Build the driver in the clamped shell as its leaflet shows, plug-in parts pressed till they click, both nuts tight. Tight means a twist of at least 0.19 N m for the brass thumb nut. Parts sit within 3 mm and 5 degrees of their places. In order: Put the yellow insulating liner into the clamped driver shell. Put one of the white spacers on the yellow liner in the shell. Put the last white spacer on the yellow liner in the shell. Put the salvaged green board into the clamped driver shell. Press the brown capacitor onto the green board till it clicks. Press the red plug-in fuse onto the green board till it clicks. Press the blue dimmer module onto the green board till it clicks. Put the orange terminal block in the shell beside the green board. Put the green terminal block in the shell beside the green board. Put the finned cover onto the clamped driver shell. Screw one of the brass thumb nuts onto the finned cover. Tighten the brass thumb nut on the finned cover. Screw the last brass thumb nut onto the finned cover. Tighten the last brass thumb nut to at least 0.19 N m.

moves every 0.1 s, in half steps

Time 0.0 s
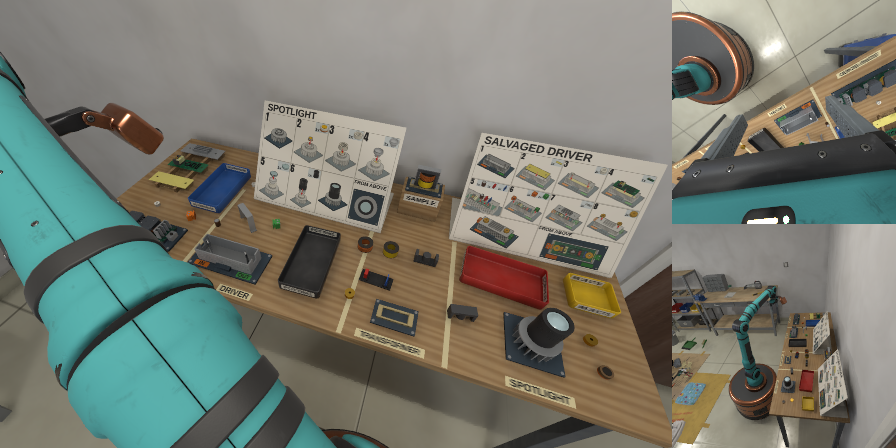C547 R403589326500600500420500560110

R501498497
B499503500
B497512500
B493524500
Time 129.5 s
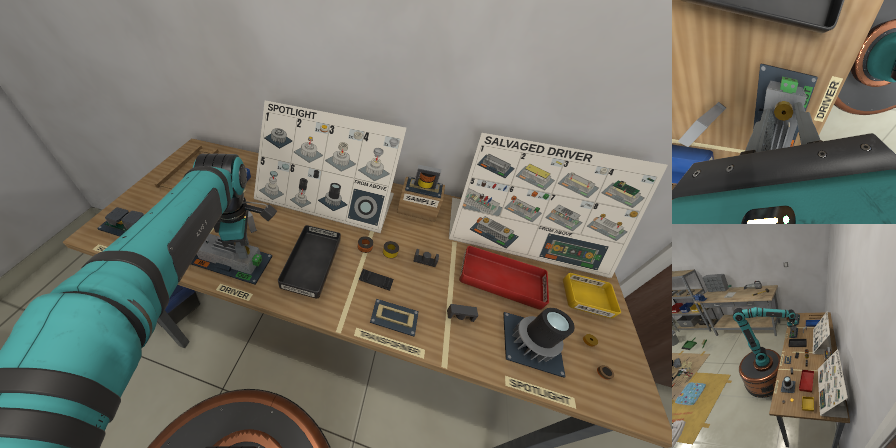C547 R444650366500600500523500403030

R499498498500368500500
R499498498500368500500
R499498498500368500500
R499498498499380498500
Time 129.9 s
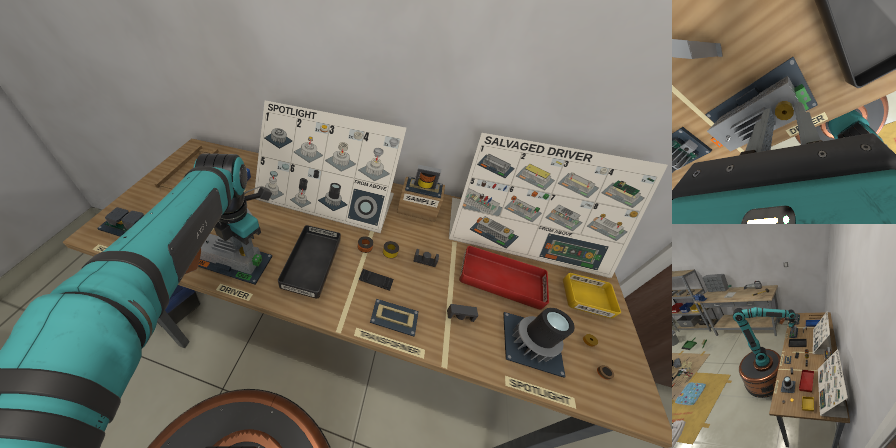C547 R444650366500600500586501450030

R499498498499418498500
hold
hold
R499498498500500500500
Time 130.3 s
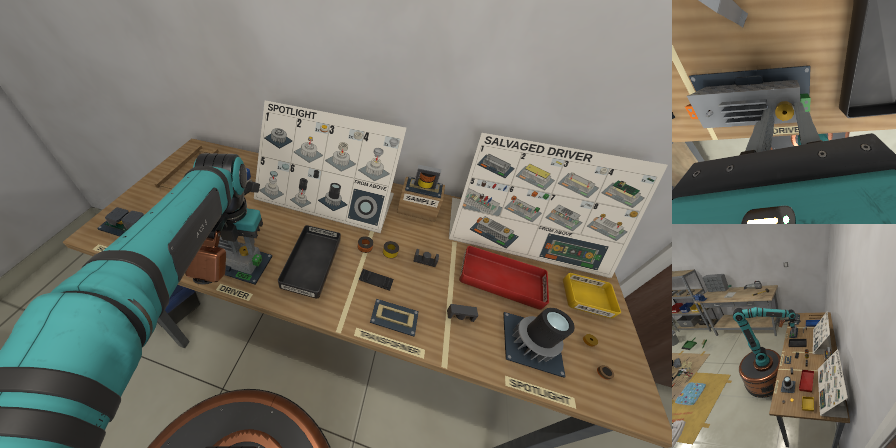C547 R444650366500600500599500484030

hold
hold
R499498498500500500470
hold
hold
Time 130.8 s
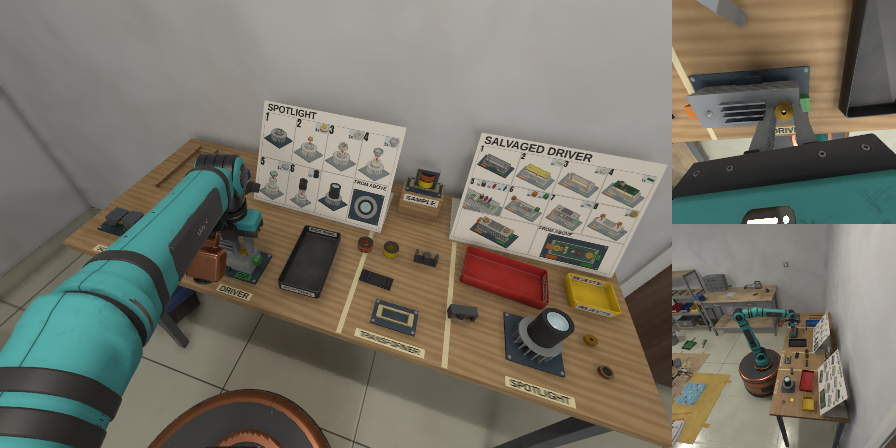C547 R445650366500600500599500484025

hold
R497498499500510500500
R497498499500550500500
R497498499500592500500
R497498499500624500500
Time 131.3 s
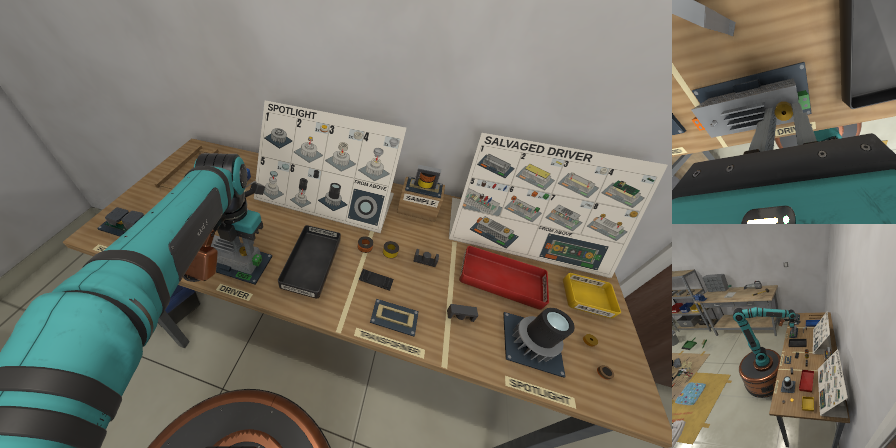C547 R445650366500600500592500461025

R497498499500632500500
R497498499500634500500
R497498499500632500500
R497498499500632500500
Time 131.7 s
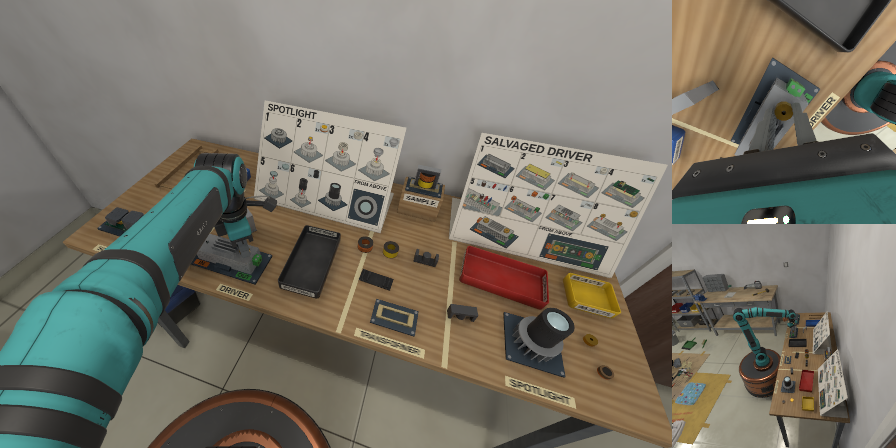C547 R444650366500600500535500406025

R497498499501632502500
R497498499503634501500
R499498498502634499500
R499498498502632499500
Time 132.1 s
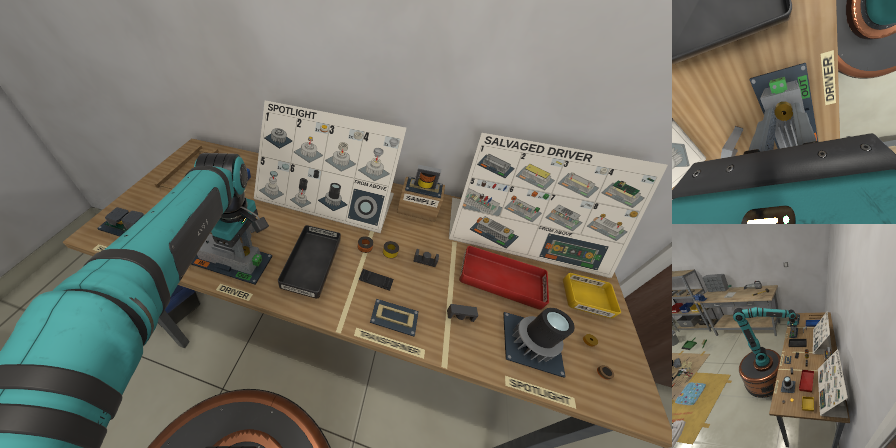C547 R444650366500600500457500410025

R499498498502632499500
R497498499502632499500
R497498499502634499500
R497498499502634499500
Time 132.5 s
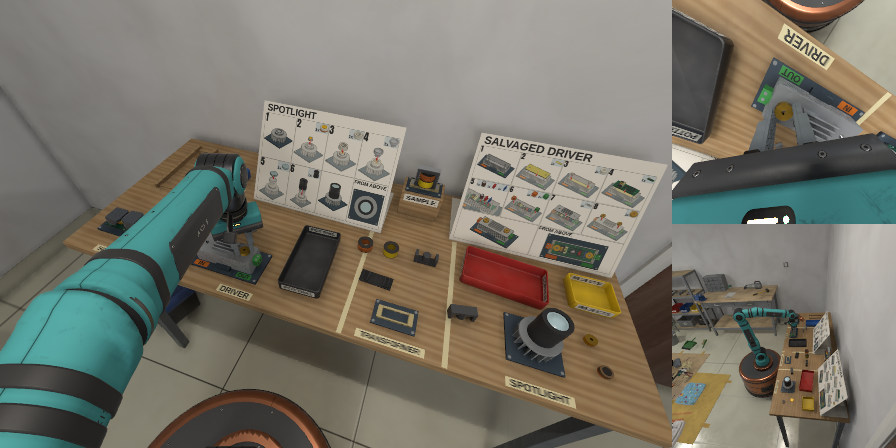C547 R445650366500600500405500468025

R499498496502634499500
R499498496500632500500
R497498497500632500500
R497498497500632500500
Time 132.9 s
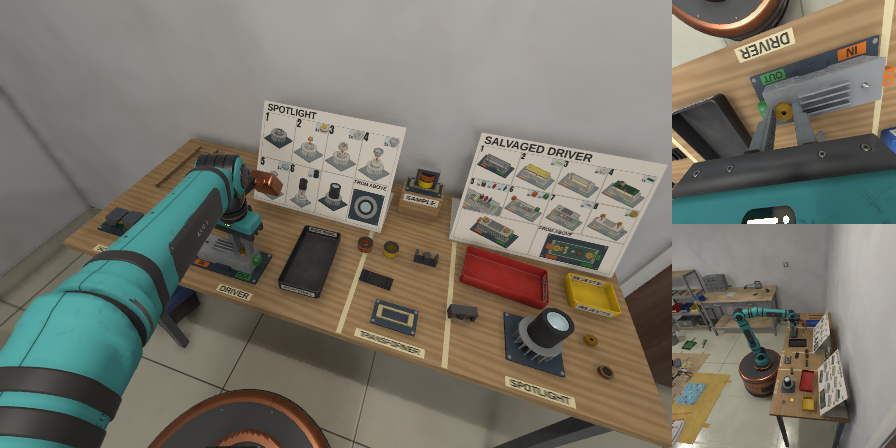C547 R445650366500600500412500547025

R497498497500634500500
R497498497500634500500
R497498497499632503500
R497498497499632503500
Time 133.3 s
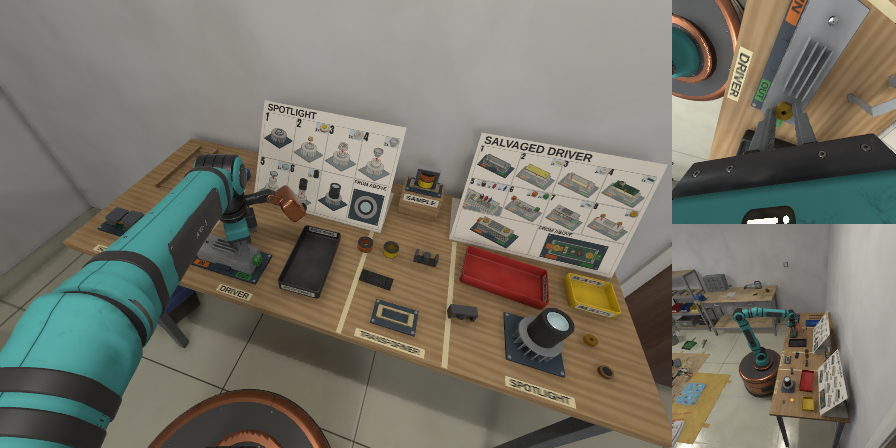C547 R445650366501600500473500596025

R497498497501632502500
R497498499500634500500
R497498499500632500500
R497498499501632502500
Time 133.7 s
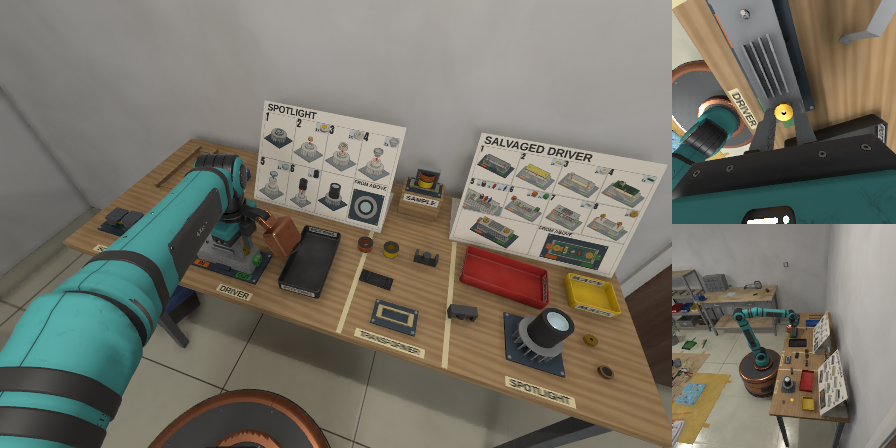C547 R445650366501600500551499586025

R497498499501632502500
R497498499501632502500
R497498499501602502500
R497498499501558502510
